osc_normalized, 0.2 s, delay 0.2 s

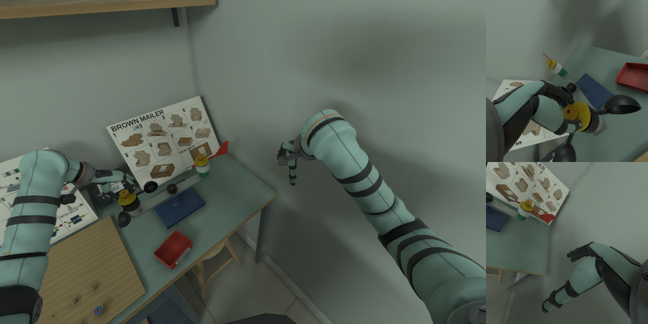R 452 -215 302, -1 0 -100, 100 -2 -1, 81, tips 13 -10 103, 18 89 104, 3 90 105. L 551 271 184, 0 0 -100, -50 86 0, 31, tips 13 -17 104, 21 -61 105, 5 -61 105. Base. Camera 101 -17 683, 71 -15 -68, -20 -98 1

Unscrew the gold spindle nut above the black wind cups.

[0.000, 0.000, 0.000, 0.000, 0.000, 0.000, -1.00, 0.000, 0.000, 0.000, 0.000, 0.000, 0.000, 0.000, 0.000, 0.000, 0.000, 0.000, 0.000, 0.000, 0.001, 0.007, 0.23, 0.000, 0.000, 0.000, 0.000, 0.000, 0.000, 0.000, 0.008, 0.001, 0.000, 0.000, 0.000]
